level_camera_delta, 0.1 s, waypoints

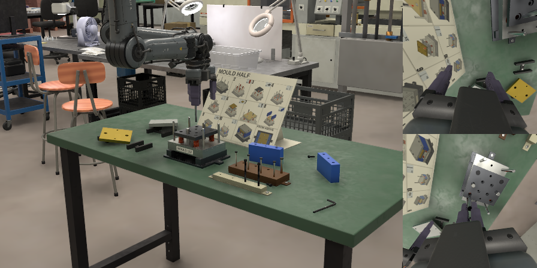R -28 430 1837, 0 100 0, -22 0 -98, 11. L -6 452 1998, 0 100 0, -90 -1 -43, 80. Base. Camera 622, -1 29 96, 100 2 0

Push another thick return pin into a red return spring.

R500507499501500500496 L500501500 B500500500
